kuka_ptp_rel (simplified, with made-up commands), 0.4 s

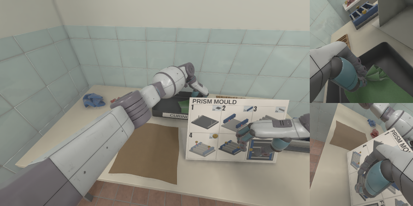R joints 142 92 -122 130 105 -54 -32, 483 -330 162, 0 1 -100, 44 90 1, 24, tips 22 36 153, 30 80 154, 6 81 154. L joints 96 -7 -60 33 85 -72 -63, 871 -220 49, 0 0 -100, 4 100 0, 1, tips 21 -41 154, 34 -61 154, 6 -64 155. Torso joints 460. Base. Head 6 40. Camera 211 8 588, 76 7 -64, 10 -100 0

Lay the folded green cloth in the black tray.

R: PTP_REL {A1 0.08, A2 0.04, A3 0.09, A4 0.02, A5 0.05, A6 -0.09, A7 0.02}
R: GRIP(24.2)
L: PTP_REL {A1 1.45, A2 0.98, A3 -5.28, A4 0.60, A5 5.33, A6 1.52, A7 0.45}
L: GRIP(28.4)
L: SET_thumb({thumb_x -1.1, thumb_y 30.6, thumb_z 7.2})
L: SET_index({index_x -0.5, index_y -32.7, index_z 4.8})
L: SET_middle({middle_x -0.6, middle_y -22.8, middle_z 2.2})
